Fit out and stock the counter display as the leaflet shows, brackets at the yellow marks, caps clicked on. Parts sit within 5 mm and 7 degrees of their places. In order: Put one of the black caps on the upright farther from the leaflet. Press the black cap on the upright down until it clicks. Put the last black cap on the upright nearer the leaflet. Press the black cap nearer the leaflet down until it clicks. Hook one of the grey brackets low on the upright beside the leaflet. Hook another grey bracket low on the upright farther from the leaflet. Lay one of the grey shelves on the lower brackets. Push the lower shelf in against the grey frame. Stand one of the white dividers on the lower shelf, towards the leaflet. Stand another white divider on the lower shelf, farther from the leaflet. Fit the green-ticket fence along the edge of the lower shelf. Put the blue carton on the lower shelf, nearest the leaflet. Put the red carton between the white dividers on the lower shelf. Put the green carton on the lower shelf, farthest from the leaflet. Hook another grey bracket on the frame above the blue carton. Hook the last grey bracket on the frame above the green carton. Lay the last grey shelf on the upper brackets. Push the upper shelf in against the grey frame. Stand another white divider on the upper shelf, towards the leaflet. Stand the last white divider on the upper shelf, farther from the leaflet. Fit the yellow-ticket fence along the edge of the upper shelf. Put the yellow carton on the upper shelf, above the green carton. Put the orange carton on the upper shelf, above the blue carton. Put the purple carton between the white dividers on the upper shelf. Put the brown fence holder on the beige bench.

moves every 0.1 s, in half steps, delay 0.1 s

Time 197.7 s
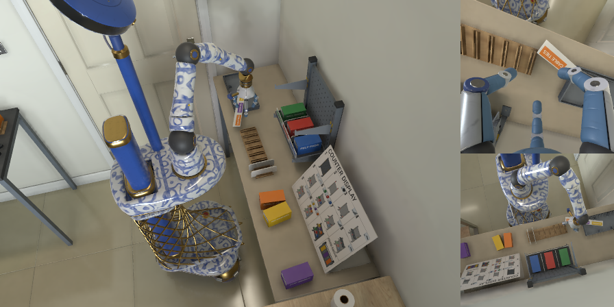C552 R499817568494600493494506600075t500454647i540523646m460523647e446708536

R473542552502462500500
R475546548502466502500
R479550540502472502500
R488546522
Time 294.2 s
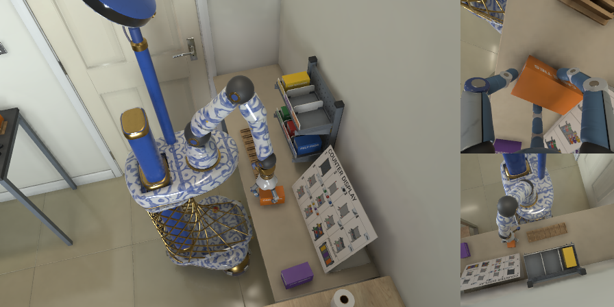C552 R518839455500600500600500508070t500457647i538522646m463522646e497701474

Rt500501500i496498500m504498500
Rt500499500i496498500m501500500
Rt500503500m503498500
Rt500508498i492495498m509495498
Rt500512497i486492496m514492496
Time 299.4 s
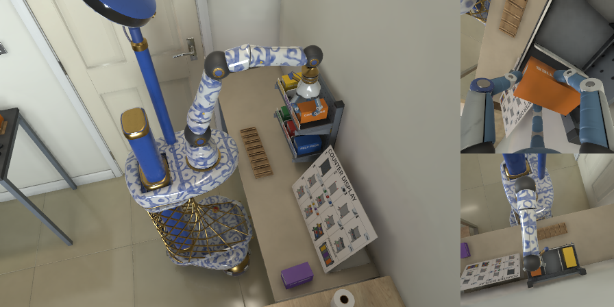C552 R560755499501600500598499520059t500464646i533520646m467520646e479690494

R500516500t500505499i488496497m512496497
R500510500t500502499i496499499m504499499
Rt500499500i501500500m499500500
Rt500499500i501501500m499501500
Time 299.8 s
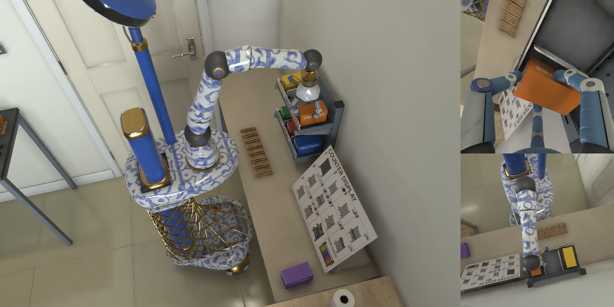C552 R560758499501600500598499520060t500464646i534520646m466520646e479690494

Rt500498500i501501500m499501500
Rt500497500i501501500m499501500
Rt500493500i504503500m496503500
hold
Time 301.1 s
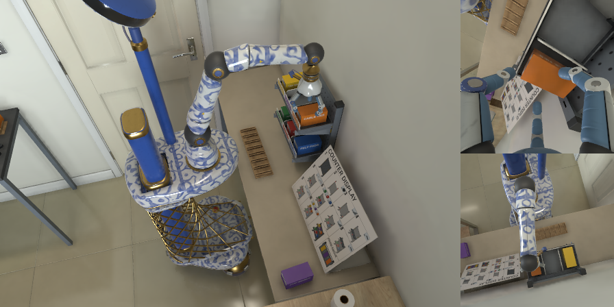C552 R561748495501600500598499520080t500452646i541524646m458524646e479690493

R510502394
R498524394498498500500
R488542398
R482554404498498500500
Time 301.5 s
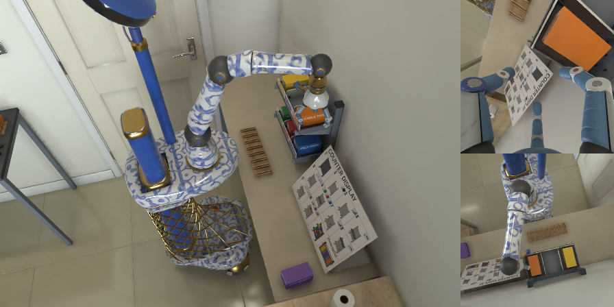C552 R563748475501600500598499521081t500451646i542524646m458525646e482691489

R478560408
R478560408498498500500
R478558408
R478560408500498500500
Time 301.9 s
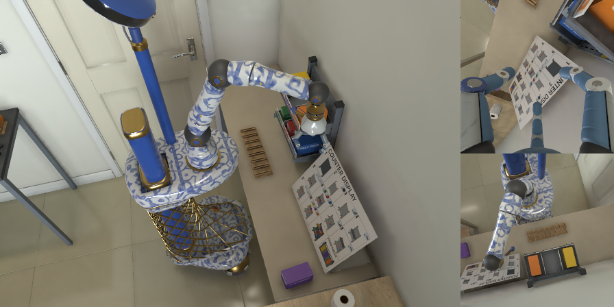C552 R559760455501600500597499523082t500451646i542524646m458525646e482691484

R478560408500498500500
R478560406498498500500
R478560408498498500500
R478560410e531522469
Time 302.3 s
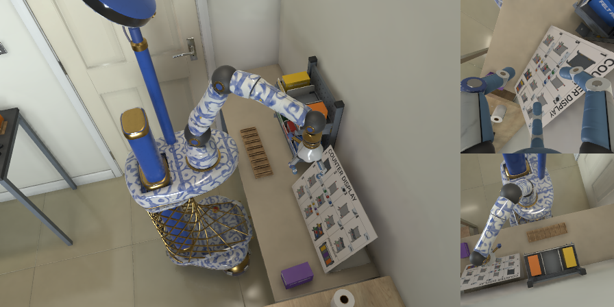C552 R554772436501600500597499524082t500451646i542524646m457525646e486693478

R478560408498498500500
R478560408
R478560408500498500500
R478560408500498500500
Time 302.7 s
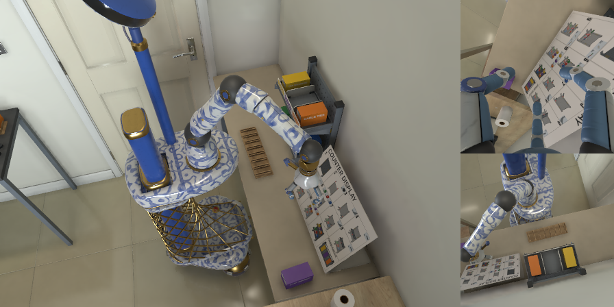C552 R549787415500600500597499526082t500451646i542524646m457525646e494700467

R478560408498498500500
R478560408498498500500
R478560408498498500500
R478560408498498500500
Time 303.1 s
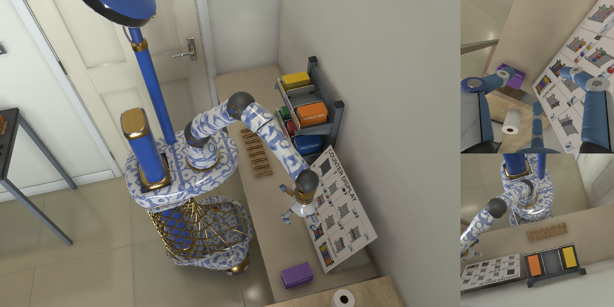C552 R545798398500600501596500527082t500451646i542524646m457525646e498707458

R478560408
R478560410498498498500
R480560410
R480560412498498500500
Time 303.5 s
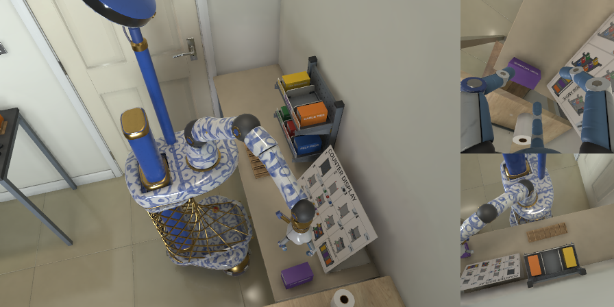C552 R540811379500600501596500529082t500451646i542524646m457525646e501719443

R483564426
R487564444
R493554470
R500540490
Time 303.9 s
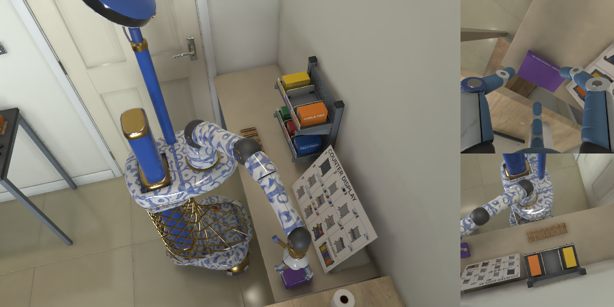C552 R537824363500600500596500530082t500451646i542524646m457525646e501734431

R502520500
R500506502500498498500
hold
R500498500500500500500
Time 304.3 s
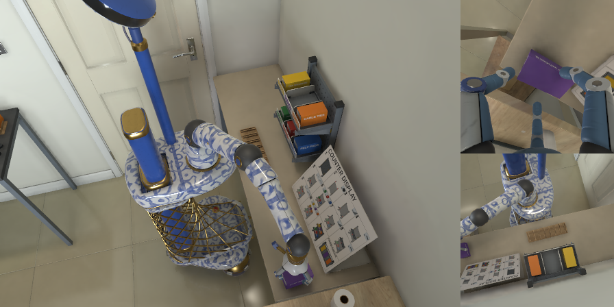C552 R536829362500600500595500530082t500451646i542524646m457525646e501738429

hold
hold
R498516504
R496530506
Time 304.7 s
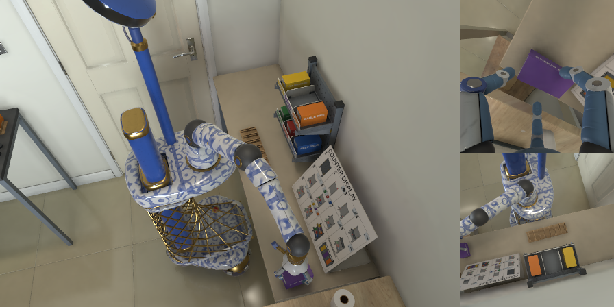C552 R536829362500600500595500530082t500451646i542524646m457525646e501738429

R498536504
R498532502
R500528500
R500524500
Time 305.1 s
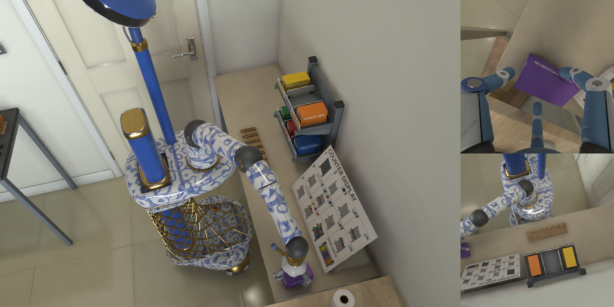C552 R536836363500600500595500530082t500451646i542524646m457525646e502740429

R500516500
hold
hold
Rt500503500i497499500m503499500
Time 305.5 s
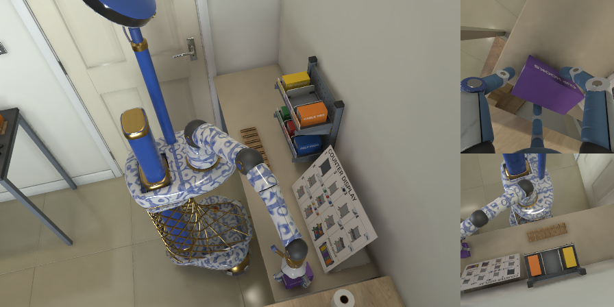C552 R536839363500600500595500530082t500451646i542524646m457525646e502742428

Rt500505500i496498500m504497500
Ri496497500m504497500
Rt500505500i496497500m504497500
Rt500505500i496497500m504498500
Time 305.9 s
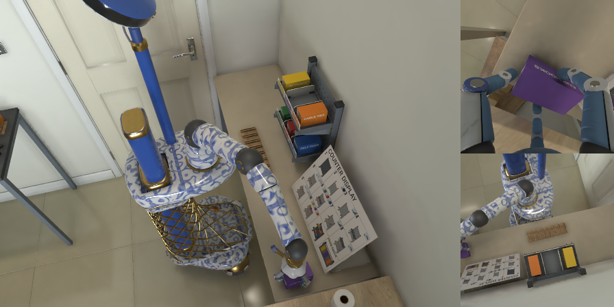C552 R536839363500600500595500530073t500456646i539522646m461522646e502742428

Ri496498500m504498500
Rt500504500i496498500m504498500
Rt500499500i496498500m504498500
Ri499500500m501500500
Rt500504499i495497499m505497499
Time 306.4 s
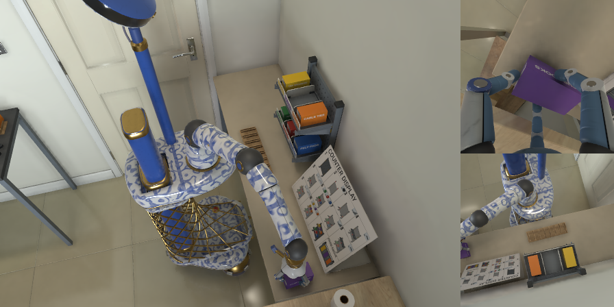C552 R536839363500600500595500530064t500459646i535520647m465520646e502742428

Rt500509499i489494498m510494498
Rt500513498i485492496m515492496
Rt500511498
hold
hold
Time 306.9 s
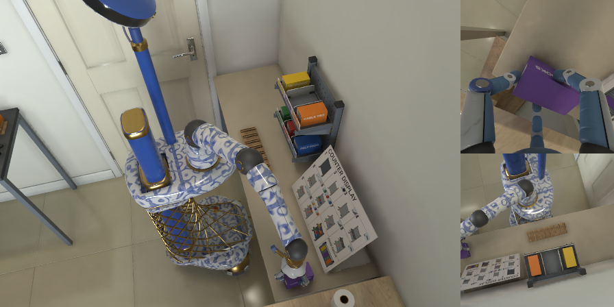C552 R536839363500600500595500530059t500463646i533519646m466519646e502742428

hold
R500496500
R500480500
R500460504
R498442522
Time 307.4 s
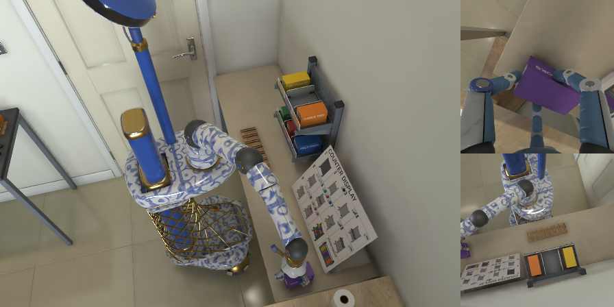C552 R536837363500600500595500530059t500463646i533518646m466518646e502741428

R495434544
R493428566t500508498i486494496m515494496e499414558
R491428578500502500500
R492428586
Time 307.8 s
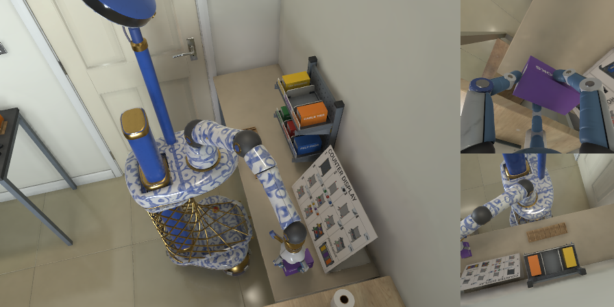C552 R535823373501600500595500530059t500464646i533518646m467519646e501727436

R492428586
R492426588502502502500
R492428586
R492428586i485495496m515495496
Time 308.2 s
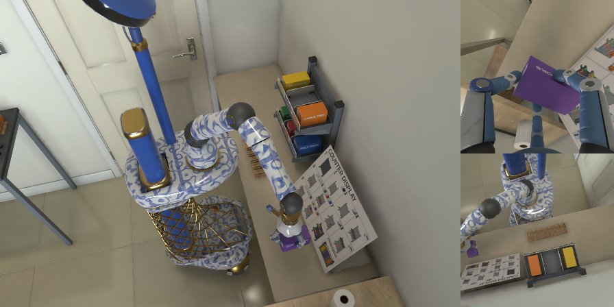C552 R533809391501600499596500528059t500464646i533518646m467519646e497710451

R492428586
R492428588502502500500
R492428588
R492426586
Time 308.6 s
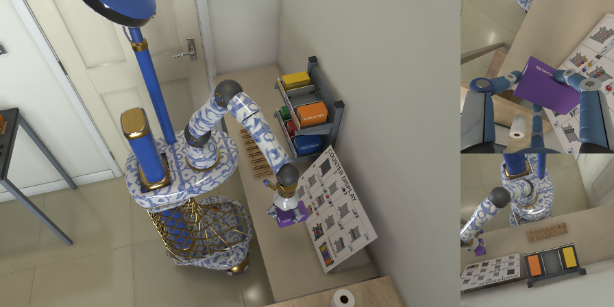C552 R531794409501600499596499527059t500464646i533519646m467519646e488697465

R492426588502502502500
R492428588
R492428586
R492428586
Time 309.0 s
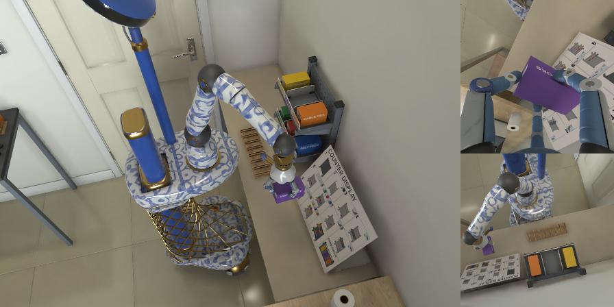C552 R530779427500600499596500527059t500464646i533519646m467519646e474689477

R492428586502502500500
R492428588i484496496
R492428588
R492428588502502502500
